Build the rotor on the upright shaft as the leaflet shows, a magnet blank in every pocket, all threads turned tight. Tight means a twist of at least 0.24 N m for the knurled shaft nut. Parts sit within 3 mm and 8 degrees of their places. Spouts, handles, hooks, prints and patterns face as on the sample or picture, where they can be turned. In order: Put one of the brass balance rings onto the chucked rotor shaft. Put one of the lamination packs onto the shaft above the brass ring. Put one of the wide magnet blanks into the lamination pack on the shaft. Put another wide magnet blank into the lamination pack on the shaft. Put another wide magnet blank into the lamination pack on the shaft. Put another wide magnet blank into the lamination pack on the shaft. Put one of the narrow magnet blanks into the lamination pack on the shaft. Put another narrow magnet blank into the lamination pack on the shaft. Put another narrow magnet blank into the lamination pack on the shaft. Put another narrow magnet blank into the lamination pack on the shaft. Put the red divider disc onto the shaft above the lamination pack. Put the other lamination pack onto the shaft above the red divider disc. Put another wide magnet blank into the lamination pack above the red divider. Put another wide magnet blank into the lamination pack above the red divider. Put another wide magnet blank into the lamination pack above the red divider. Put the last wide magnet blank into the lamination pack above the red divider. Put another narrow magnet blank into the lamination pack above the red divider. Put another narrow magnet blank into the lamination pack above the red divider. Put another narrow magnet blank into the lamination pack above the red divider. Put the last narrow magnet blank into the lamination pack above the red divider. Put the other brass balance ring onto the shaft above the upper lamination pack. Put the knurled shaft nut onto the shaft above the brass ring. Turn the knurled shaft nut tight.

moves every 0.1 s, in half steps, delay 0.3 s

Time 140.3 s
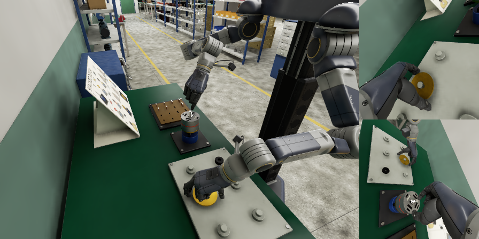C535 R511598420478597508469501405019t515523624i515571625m506544574r490540566l479539559e512567515 L517636339501600500599499486091t515506625i524400626m506400625r490460566l479461560e618590349

R486528596500474500500
R486534596500474500500
R486538596500474500500
R483542594500474502500e577502560
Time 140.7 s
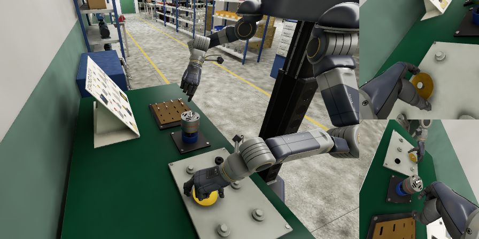C535 R508601442477597503488500401019t515523624i515571625m506544574r490541566l479539560e524570541 L517636340501600500599499486091t515506625i524400626m506400625r490460566l479461560e618590349

R483546592502474502500
R486548587502474500500
R488554583500474500500
R488558575500474500500
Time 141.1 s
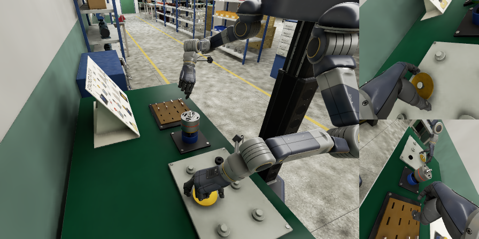C535 R504609462476597498508500400019t515523624i515571625m506544574r490541566l479539560e542572558 L517636340501600500599499486091t515506625i524400626m506400625r490460566l479461560e618590349

R492556558500478502500
R494550539500482502500
R498540523502488500500e502504498
R501528508502494500500
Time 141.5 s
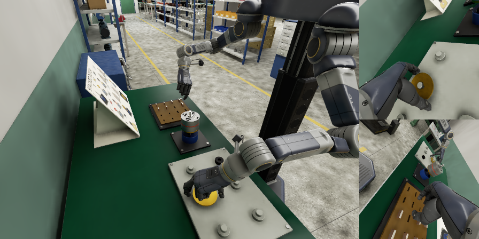C535 R501621480477597493526499404019t515523624i515571625m506544574r490541566l479539560e554575563 L517636340501600500599499486091t515506625i524400626m506400625r490460566l479461560e617590349

R502514502
hold
hold
hold
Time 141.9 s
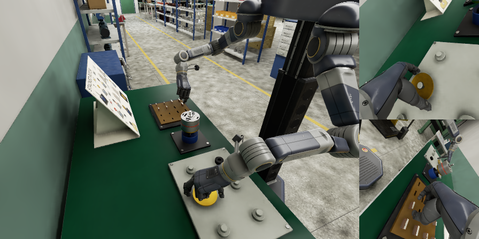C535 R500630485478597491535500406019t515523624i515571625m506544574r490541566l479539560e557577563 L517636340501600500599499486091t515506625i524400626m506400625r490460566l479461560e617590349

hold
hold
R500498498
hold
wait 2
